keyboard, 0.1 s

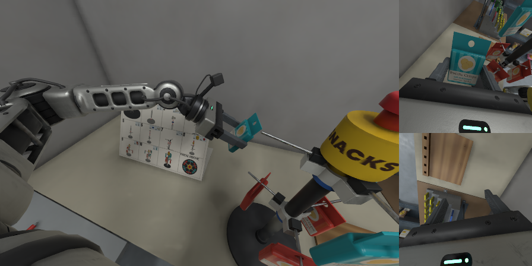R 525 201 129, 0 100 0, -17 0 98, 86. L 109 237 278, 86 51 -10, -11 0 -99, 69. Base. Head 20 40. Camera 503, 0 64 77, 100 0 0

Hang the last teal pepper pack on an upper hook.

L> a8 r6 s19 k2 e5 l6 x10
